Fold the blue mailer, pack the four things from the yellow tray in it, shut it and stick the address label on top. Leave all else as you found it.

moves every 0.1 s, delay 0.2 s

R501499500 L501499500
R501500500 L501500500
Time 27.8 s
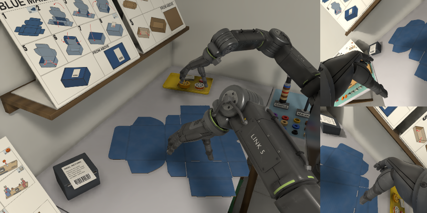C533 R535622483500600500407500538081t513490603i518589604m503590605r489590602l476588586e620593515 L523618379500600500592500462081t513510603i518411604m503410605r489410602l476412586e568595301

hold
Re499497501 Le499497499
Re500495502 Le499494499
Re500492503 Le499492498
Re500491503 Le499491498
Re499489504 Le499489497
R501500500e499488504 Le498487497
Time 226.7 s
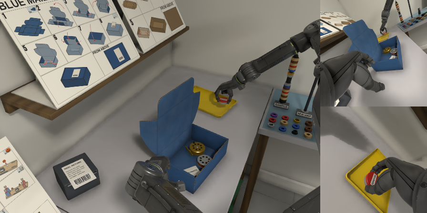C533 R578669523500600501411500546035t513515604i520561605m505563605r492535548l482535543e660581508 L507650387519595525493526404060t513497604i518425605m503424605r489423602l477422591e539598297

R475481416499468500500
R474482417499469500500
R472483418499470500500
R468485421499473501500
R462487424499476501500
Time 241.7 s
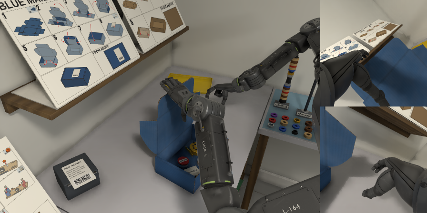C533 R562655501462592490431479570060t513503605i520575606m505576605r492533555l482533550e656581510 L516618442470577557535564432081t513531589i518390589m503389591r489389588l474396571e544634334

hold
R500499499
R499499499 L500500498 B500501499
R498499500500499500500 L499499498500499500500 B500502497
R496499500 L498499497 B499504494
R494499500500498500500 L497499497500498500500 B499505492
R492499500500498500500 L497499496501497500500 B499507490
R490499500500497500500 L496499496501497500500 B499508488
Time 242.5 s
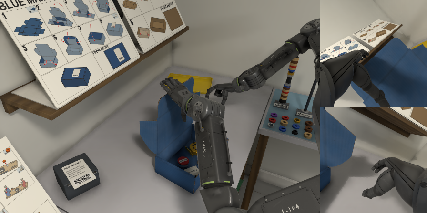C533 R562656501462592490432479570060t513503605i520575606m505576605r492533555l482533550e657582508 L516619442470577557535564432081t513531589i518390589m503389591r489389588l474396571e543634334

R487499501500497500500 L495500495500496500500 B498509486
R485499501500496500500 L494499495500496500500 B498510485
R484499502500495500500 L494499495500496500500 B498511483
R482499502501495500500 L493499494500495500500 B498512481
R481499502501495500500 L492500493500495500500e499500499 B498513480
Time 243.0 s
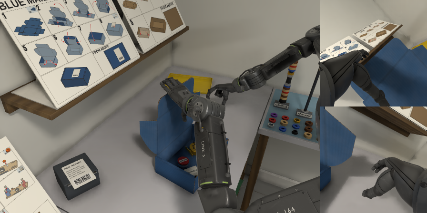C533 R562656501462592490432480570060t513503605i520575606m505576605r492533555l482533550e662587503 L516618442470577557535564432081t513531589i518390589m503389591r489389588l474396571e541634334

R480498502501495501500 L492499493500494500500 B498514479
R479498502500494501500 L491499493500494500500 B498515478
R477499502500494501500 L490499493500494500500 B498515476
R476499503500494500500 L490499492500494500500 B497515475
R475499503500494500500 L490499492500493500500 B497516475
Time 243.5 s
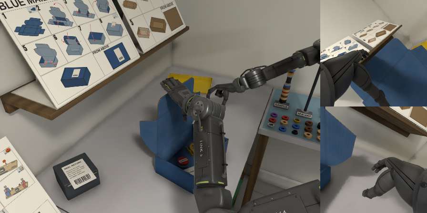C533 R563656501462592491432479570060t513503605i520575606m505576605r492533555l482533550e667596494 L516618442471577557535564432081t513531589i518390589m503389591r489389588l474396571e536635334

R475499503500493500500 L490499492500493501500 B497517475
R475498502500493501500 L489500492500493500500 B498517475
R474499502501493501500 L488500492500493500500 B497516474
R475499503501493501500 L489500493500493500500 B497516474
R475499504501494500500 L490499493500493500500 B497516475
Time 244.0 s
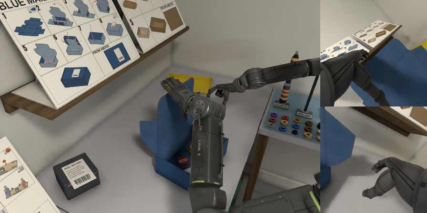C533 R563655501462592490432480570060t513503605i520575606m505576605r492533555l482533550e670606483 L516618442471577557535564432081t513531589i518390589m503389591r489389588l474396571e532636335

R476498503500494500500 L491499492501494500500 B498516476
R475499502500494500500 L489499492501494500500 B498516476
R476499502500494500500 L489500492500494500500 B498516477
R477499502500494501500 L490499492500494501500 B497515478
R479498502501494500500 L492499493500494501500 B497513479
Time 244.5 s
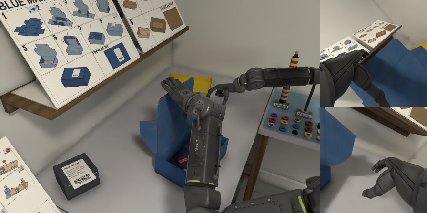C533 R563656501462592490432480570060t513503605i520575606m505576605r492533555l482533550e669612473 L516619442471577558535564432081t513531589i518390589m503389591r489389588l474396571e528637336

R481498502500495501500 L492499493500494501500 B498512480
R482499502500495500500 L493499494500495500500 B498512482
R483499502500496500500 L492500495500495500500 B498511483
R484499501501496500500e483502504 L493499494500496500500 B498510485
R486498501501497500500 L495499495500496500500 B499508487
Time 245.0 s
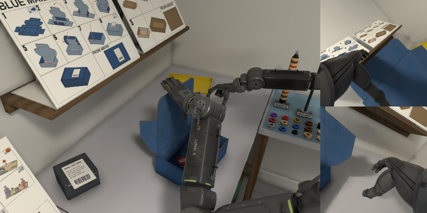C533 R563656501462592490432480570060t513503605i520575606m505576605r492533555l482533550e667615465 L516619442471577557535564432081t513531589i518390589m503389591r489389588l474396571e525638336

R489499501500497500500 L496499496500497500500 B499507489
R490499501500497500500 L496499497500497500500 B499506491
R492499500 L497499497 B499505493
L497499497 B500503495
R497498499
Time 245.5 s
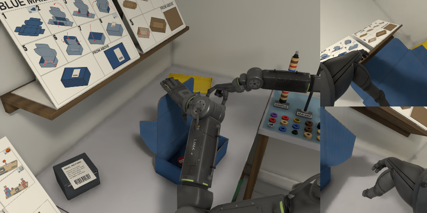C533 R562656501463592490431480570060t513503605i520575606m505576605r492533555l482533550e665615462 L516619442470577557535564432081t513531589i518390589m503389591r489389588l474396571e523638337

hold
hold
R500499499
hold
hold
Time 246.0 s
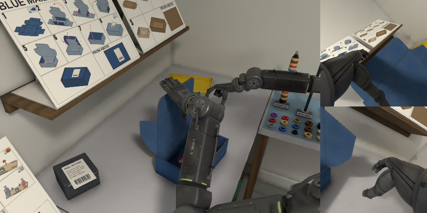C533 R562655501463592490431479570060t513503605i520575606m505576605r492533555l482533550e664615462 L515618442470577557535564432081t513531589i518390589m503389591r489389588l474396571e522638337

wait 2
Rt500497500i500505499m500501500r500500501
Rt500486498i499516495m500510498r499501511l500500502
Rt499476493i498526490m499518495r497517533l499503522
Rt500471486i498526487m498526490r496555539l496530537
Rt499480488i498519489m498524488r497569522l493565522
Rt500488490i499510493m499516491r500556501l494565500
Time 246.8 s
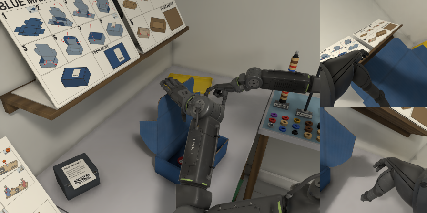C533 R562655501462592490431479570081t512485601i519596599m505589602r490540580l481532564e664615462 L515618442470577557535564432081t513531589i518390589m503389591r489389588l474396571e522638337

Rt500494494m500508494r502529490l494542482
Rt501498497r501513493
R499499497500501501500
R494500485498507505500
R487501471496515511500l499503496
